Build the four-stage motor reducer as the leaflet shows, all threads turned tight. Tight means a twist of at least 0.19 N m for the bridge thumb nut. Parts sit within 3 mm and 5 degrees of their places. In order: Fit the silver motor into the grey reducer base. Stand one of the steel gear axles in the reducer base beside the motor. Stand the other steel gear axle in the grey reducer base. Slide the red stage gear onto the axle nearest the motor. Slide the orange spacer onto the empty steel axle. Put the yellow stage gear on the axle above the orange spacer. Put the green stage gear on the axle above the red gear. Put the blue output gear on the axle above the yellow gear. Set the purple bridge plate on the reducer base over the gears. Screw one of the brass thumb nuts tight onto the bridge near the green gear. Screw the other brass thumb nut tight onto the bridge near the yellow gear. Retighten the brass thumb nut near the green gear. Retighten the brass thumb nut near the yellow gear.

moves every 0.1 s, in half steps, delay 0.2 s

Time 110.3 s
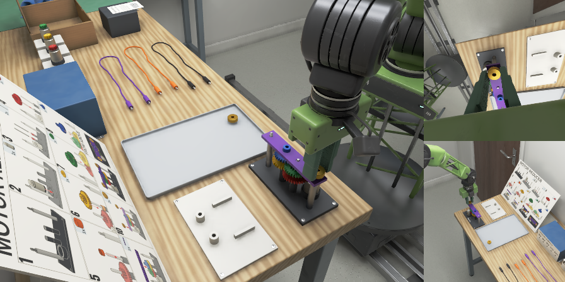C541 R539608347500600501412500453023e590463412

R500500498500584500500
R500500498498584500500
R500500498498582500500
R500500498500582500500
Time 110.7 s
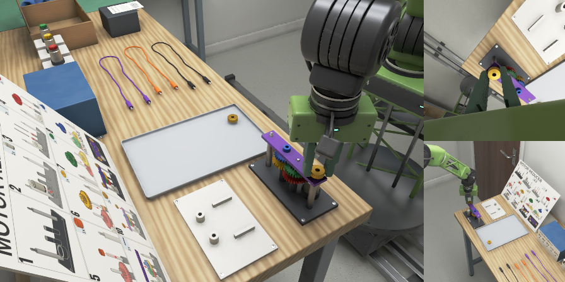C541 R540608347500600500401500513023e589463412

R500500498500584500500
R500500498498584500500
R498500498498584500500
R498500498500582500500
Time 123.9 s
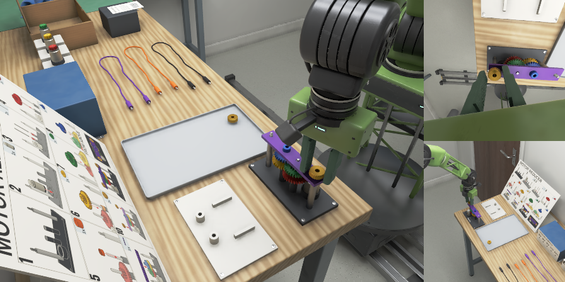C541 R540609347500600500421500562032e589463412

R500502500500420500500
R500500500500420500500
R500500500502418500500
R500500500500418500500
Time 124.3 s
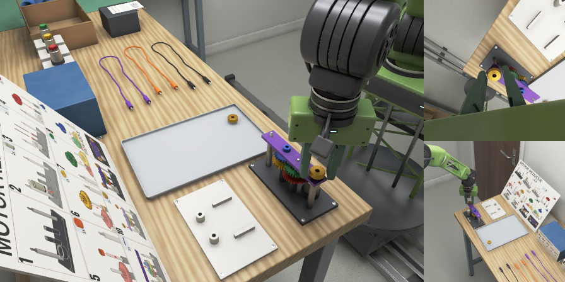C541 R540609347500600500400500505032e589463412

R500500500500420500500
R500500502500420500500
R500500500500418500500
R500500500500420500500
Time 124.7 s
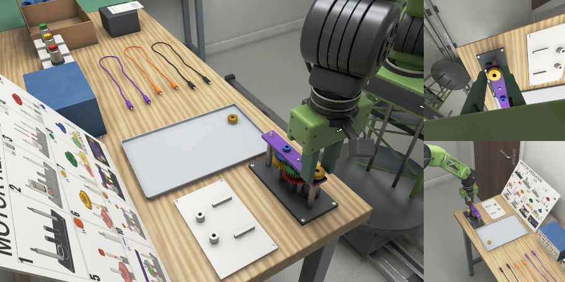C541 R540609347500600500412500453032e589463412

R500500500500420500500
R500500500500418500500
R500500500500418500500
R500500500500420500500
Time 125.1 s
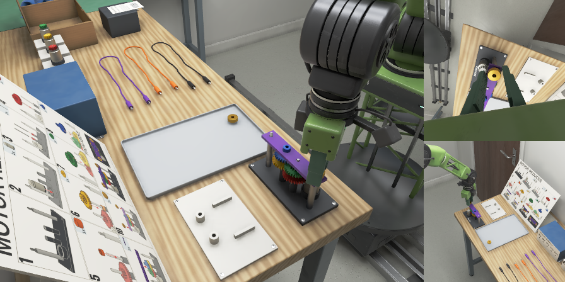C541 R540609347500600500462500408032e589463412

R500500500500420500500
R500500500500420500500
R500500500500420500500
R500500500500426500500
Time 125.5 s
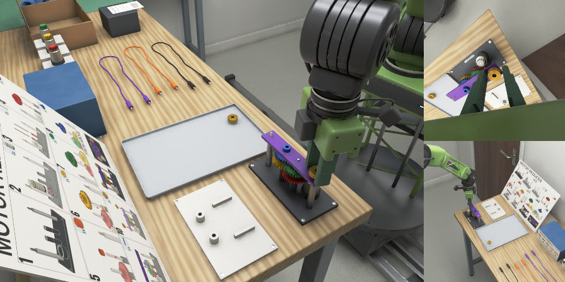C541 R540609347500600500522500402032e589463412

R500500500500456500500
hold
hold
hold
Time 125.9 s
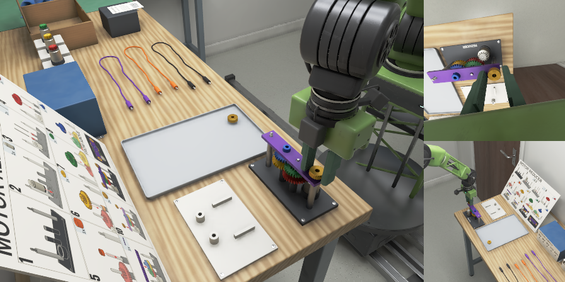C541 R540609347500600500560500420032e589464412

R500500500500500500468
hold
hold
hold
R500500500500508500500
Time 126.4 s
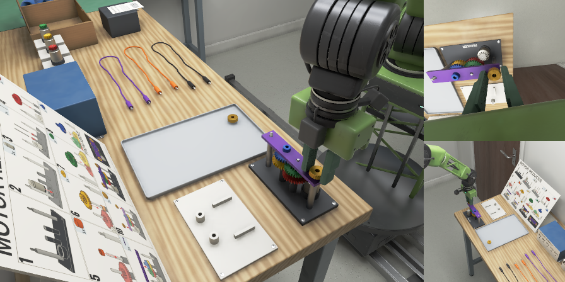C541 R540609347500600500560500420028e589464411

R500498500500538500500
R500498500500566500500
R500498500500578502500
R500498500500580502500
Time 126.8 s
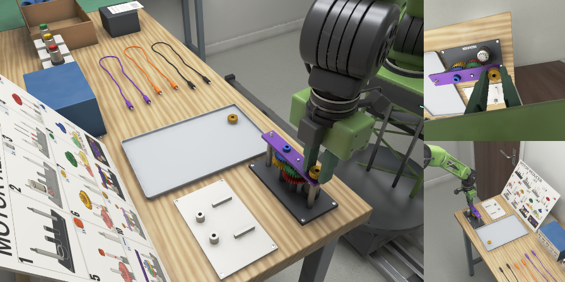C541 R540609347500600500555500417024e589464412

R500498500500582500500
R500498500500582500500
R500498500500580500500
R500498500498580500500
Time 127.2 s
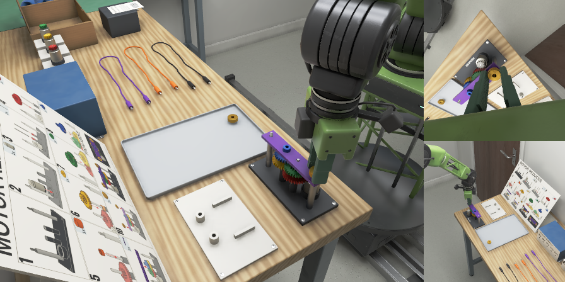C541 R540609347500600500492500400024e589463412

R500498500500580500500
R500498500500582500500
R500498500500582500500
R500498500500580500500
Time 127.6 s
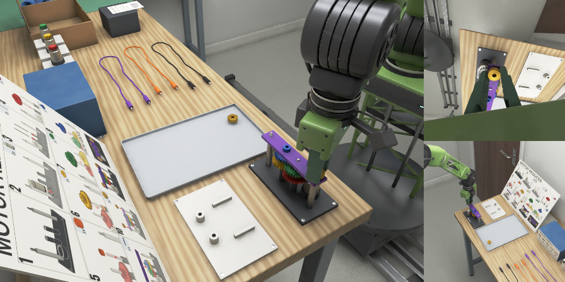C541 R540609347500600500436500423024e589463412

R500498500500580500500
R500498500500580500500
R500498500498582500500
R500498500498582500500
